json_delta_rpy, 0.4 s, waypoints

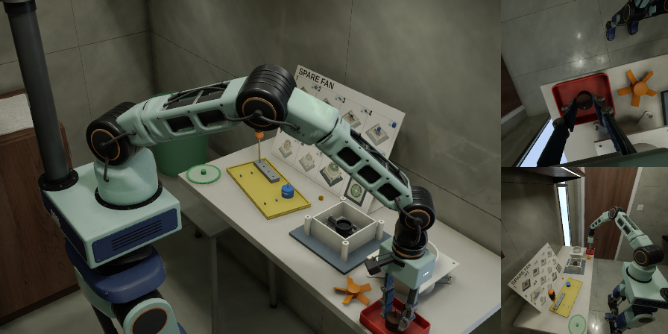R 378 -505 42, 0 0 -100, -2 100 0, 35. Base. Camera -381 -992 955, 51 67 -54, 80 -61 0

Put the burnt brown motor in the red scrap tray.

{"arm": {"position": {"x": -0.1, "y": -0.2, "z": -1.2}, "rotation": {"roll": -0.1, "pitch": -0.1, "yaw": 0.0}, "grip": 0.00}, "base": {"forward": -0.2, "left": 0.1, "turn_left": 0.0}}
